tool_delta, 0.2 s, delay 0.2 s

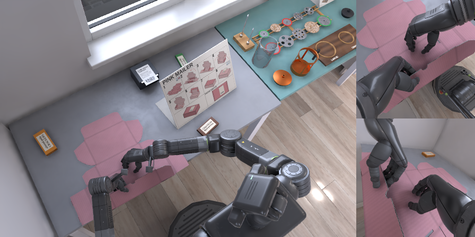R -160 1407 429, -21 94 -28, -95 -13 28, 26, tips 16 24 125, 21 64 125, 4 65 125, -13 68 122, -28 67 109. L -167 1385 326, 50 81 -30, 30 -48 -82, 0, tips 15 -44 121, 16 -56 124, 4 -54 123, -12 -55 122, -28 -57 109. Base. Camera 1428, 4 89 45, 100 -5 0

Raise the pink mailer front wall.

R498494512503501501474t500521494i500492497m500496498r501497500l500501500 L508525497531494508500t503478489i504519491m501504498r500500500l500500500 B500500500
